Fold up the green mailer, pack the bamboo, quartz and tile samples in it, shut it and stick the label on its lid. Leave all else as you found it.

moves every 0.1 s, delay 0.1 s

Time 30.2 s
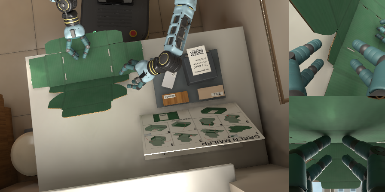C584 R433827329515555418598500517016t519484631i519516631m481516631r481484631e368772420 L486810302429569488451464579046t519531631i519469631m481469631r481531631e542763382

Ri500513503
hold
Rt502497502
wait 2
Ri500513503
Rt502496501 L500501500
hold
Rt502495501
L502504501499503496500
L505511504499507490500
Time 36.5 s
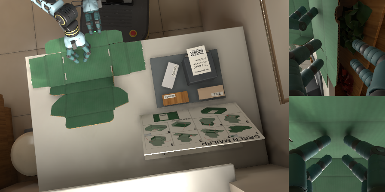C584 R433827327509584447599500516019t519483631i519518631m481516631r481484631e370771405 L448832359514546412493589546047t519531631i519469631m481469631r481531631e511777406

hold
Rt501491500i500512501m500506500r500494500 L502501492497500499500t500495500i500505500m500504500r500495500
Rt501480500i500523500m500515500r500485500 L503502484493500499500
Rt501478500i500525500 L504503478490500498500t500495500i500505500m500504500r500495500
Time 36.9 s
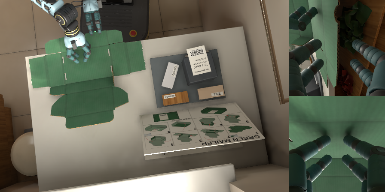C584 R433828327509584447599500516021t519481630i519518631m481519631r481481631e370771405 L449833357514545412493589544042t519529631i519471631m481471631r481529631e510777405

Rt501478500i500526500 L504504477489500498500t500495500i500505500m500504500r500495500
Rt501483500i500522500 L504504476488500498500t500495500i500505500m500504500r500495500
Ri500518500 L503504477489500499500t500495500i500505500m500504500r500495500
Rt501495500i500508500m500498499r500502499 L503502484493500499500t500495500i500505500m500504500r500495500
